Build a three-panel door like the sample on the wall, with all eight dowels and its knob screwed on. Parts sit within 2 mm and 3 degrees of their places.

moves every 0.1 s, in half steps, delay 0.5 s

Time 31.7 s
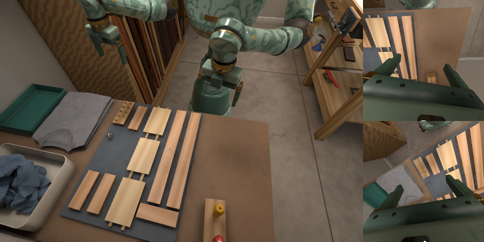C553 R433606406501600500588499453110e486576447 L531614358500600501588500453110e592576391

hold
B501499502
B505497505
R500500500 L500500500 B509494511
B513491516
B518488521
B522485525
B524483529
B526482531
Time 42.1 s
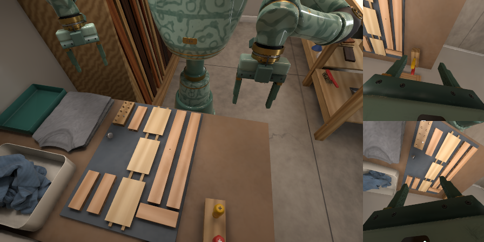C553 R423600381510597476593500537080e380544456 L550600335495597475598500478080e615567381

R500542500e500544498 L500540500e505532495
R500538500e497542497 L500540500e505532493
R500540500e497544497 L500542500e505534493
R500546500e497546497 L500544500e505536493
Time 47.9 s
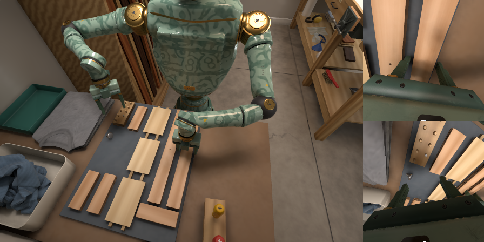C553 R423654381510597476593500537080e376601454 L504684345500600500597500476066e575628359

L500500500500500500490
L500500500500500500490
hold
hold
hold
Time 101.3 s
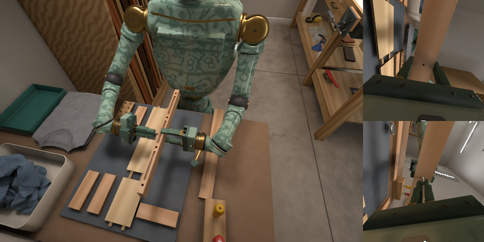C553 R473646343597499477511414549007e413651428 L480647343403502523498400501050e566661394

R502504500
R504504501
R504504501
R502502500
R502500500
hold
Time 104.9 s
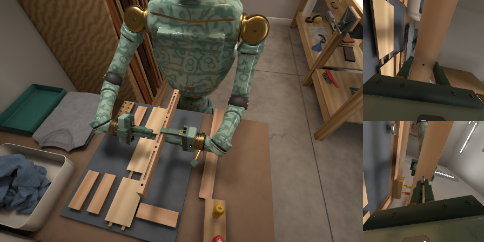C553 R471646343597499477511414549007e412651428 L480647343403502523498400501050e565661394

hold
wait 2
R502498502
R506498501
R510500500
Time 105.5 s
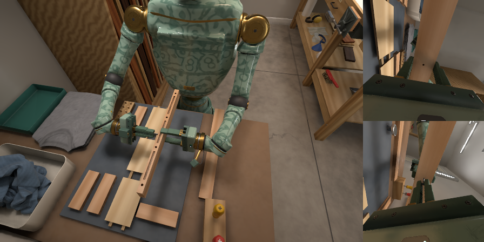C553 R473647343597499477511414549007e413651428 L480647343403502523498400501050e565661394

R510500498
R508498498
R508498500
R510498500
R510500500
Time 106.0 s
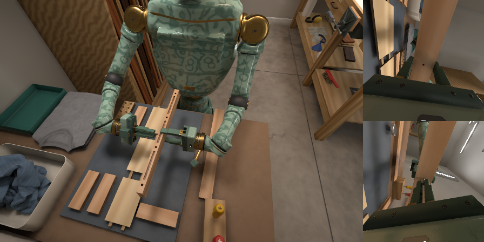C553 R474647343597499477511414549007e413651428 L480647343403502523498400501050e565661394

R510498500
R510498500
R510498500
R508498498
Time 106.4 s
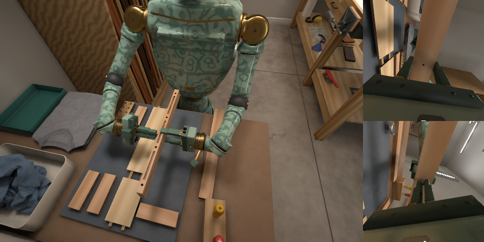C553 R475647343597499477511414549007e414652427 L480647343403502523498400501050e565661394

R506500499
hold
hold
hold
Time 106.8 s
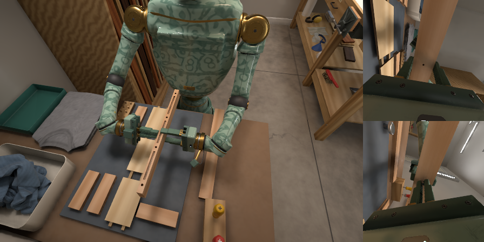C553 R477647342597499477511414549007e415652427 L480647343403502523498400501050e565661394

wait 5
R504498501
R506498501500500500511
hold
R504500501
hold
hold
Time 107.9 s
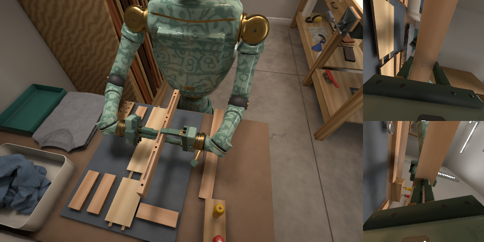C553 R478647342597499477511414549007e416652427 L480647343403502523498400501050e565661394

hold
R479498507
R454498513
R440498516500500502500
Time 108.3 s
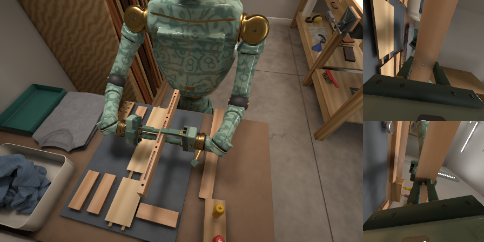C553 R479647342597499477511414549018e416652427 L480647343403502523498400501050e566661394

R448500514
R467498508
hold
hold
R502500502
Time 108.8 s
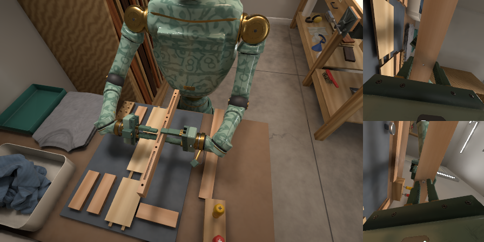C553 R472647343597499477511414549018e412651429 L480647343403502523498400501050e565661394

hold
hold
R500500502
hold
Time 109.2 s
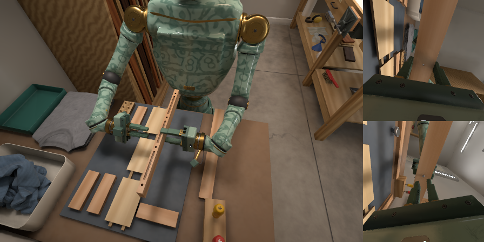C553 R466647345597500477511414549018e410650430 L480647343403502523498400501050e565661394

R500500502
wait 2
B498501504
B492505517
B484509534
B477513550
B472516561
B470517565
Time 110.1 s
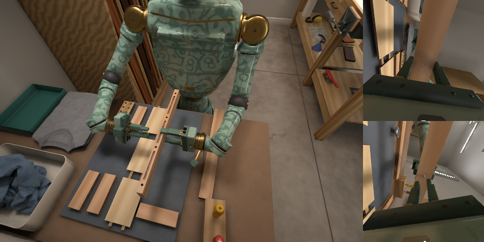C553 R467647345597500477511414549018e410650430 L480647343403502523498400501050e566661394

B471517563
B474515557
B480512543
B488507526
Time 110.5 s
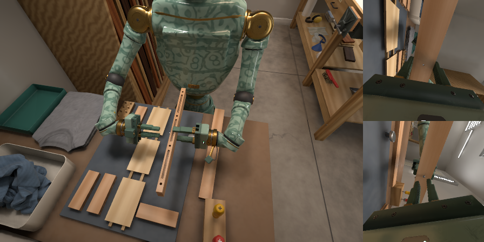C553 R485647346599499488506414550018e422650424 L499647346401502512498400500050e581660409

hold
hold
hold
hold
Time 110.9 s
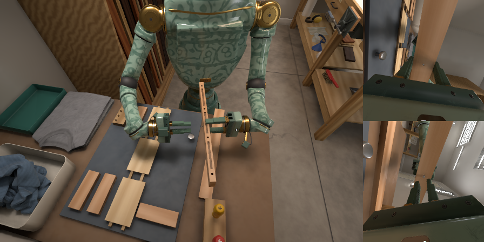C553 R515647353600500505497414550018e437650418 L528647355400502494498400500050e596661429

hold
hold
hold
hold
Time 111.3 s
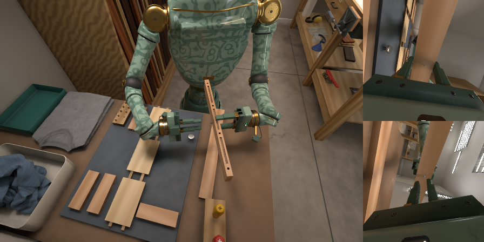C553 R519647354600499508495414550018e438650418 L532647356400502491498400500050e598661431

hold
R492494519 L510518505506512497500
R484488541498500502500 L521538512513526489500
R473484558 L532540527518542482500
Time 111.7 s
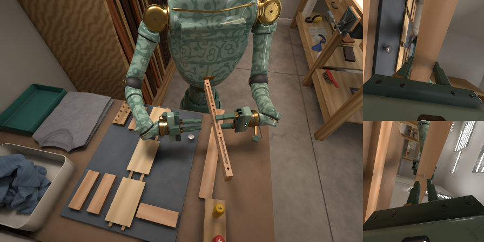C553 R519647354600500508496414550018e438650418 L532647357400502491498400500050e598661431

R468480567498500502500 L539534540519552474500
R484480569500500500500 L540538528509550467500
R504482563 L536548503496540461500
R511484553502498496500 L525558472481520462500
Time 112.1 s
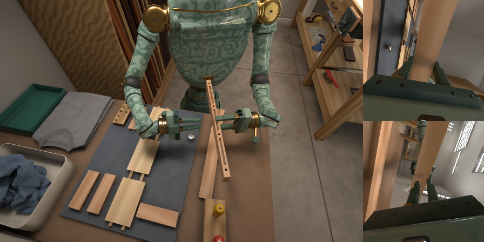C553 R517646358600500508496414550018e435650421 L534651358400505501495400496050e601658428

R506486543 L513564449473502463500
R502492526 L504566440471490467500
L495562441471488471500
L492552457477490472500
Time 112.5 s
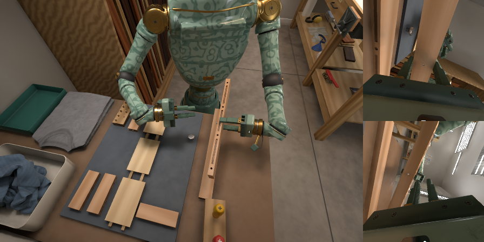C553 R514642371600501507497414551018e427649432 L542660363410526535471405495050e608647414

L488534477484494472500
L489512493487496465500
L490498501486498457500
L490492503486500453500
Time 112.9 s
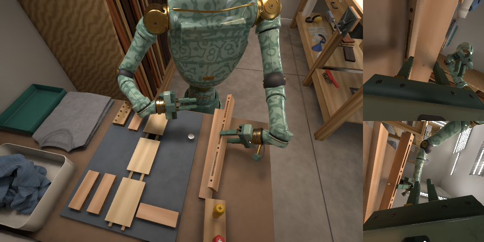C553 R515641377600500508496414550018e425650436 L543674351418552525449415511050e603642408

L488492503486500451500
L486492503486500451500
L486494505486502453500
L484498505488502451500
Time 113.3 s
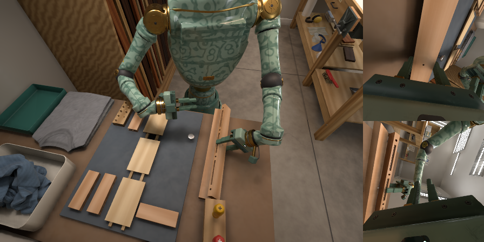C553 R515641377600500508496414550018e425650436 L541679348435574516428433518050e602642407

L484500505488500453500
L484502505488500457500
L487502505491500465500
L494500503496500480500
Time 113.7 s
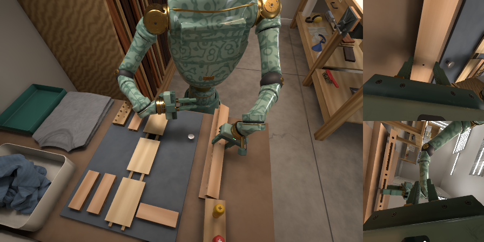C553 R515641377600500508496414550018e425650436 L538678349466594508409465523050e598637403

hold
hold
hold
hold
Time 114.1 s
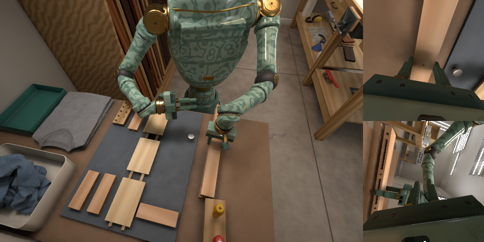C553 R515641377600500508496414550018e425650436 L535679350496600501403496524050e588632400

hold
L500500502
L500502502
L500504500
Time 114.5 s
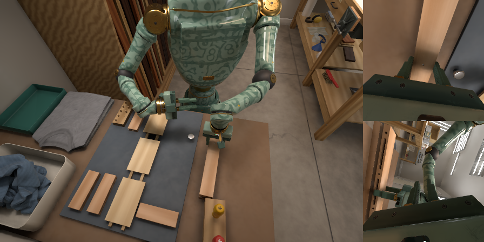C553 R515641377600500508496414550018e425650436 L535679350499600500403499524050e587631399

L500506500
L500506502498500498500
L500506502
L500496502500500500500
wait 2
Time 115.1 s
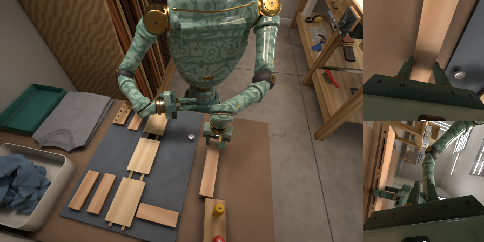C553 R515641377600500508496414550018e425650436 L535681350499600500403499524050e587632400

hold
hold
hold
L500500500500500500518
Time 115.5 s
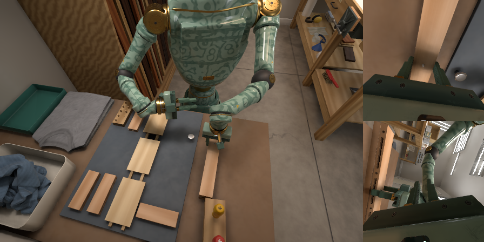C553 R515641377600500508496414550018e425650436 L534681350500600500403500524050e587632400

hold
hold
hold
hold
hold
